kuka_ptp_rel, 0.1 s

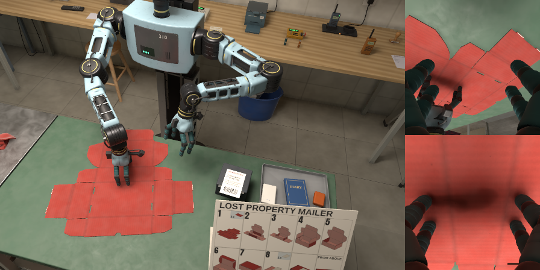R joints 72 -6 -89 42 76 -79 26, 541 31 835, 0 0 -100, 92 40 0, 98, tips 19 -56 131, 19 58 131, -19 58 131, -19 -58 131. L joints 86 72 -90 129 78 -73 -65, 432 221 971, 26 -13 -96, 55 83 3, 90, tips 19 53 131, 19 -53 131, -19 -53 131, -19 52 131. Torso joints 717. Base. Camera 1155 529 1882, -65 -19 -74, -33 94 5

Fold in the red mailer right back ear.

R: PTP_REL {A1 0.01, A2 -0.09, A3 -0.05, A4 -0.22, A5 0.08, A6 0.05, A7 -3.12}
R: GRIP(97.6)
L: PTP_REL {A1 0.00, A2 -0.05, A3 0.00, A4 -0.06, A5 0.01, A6 0.00, A7 -0.01}
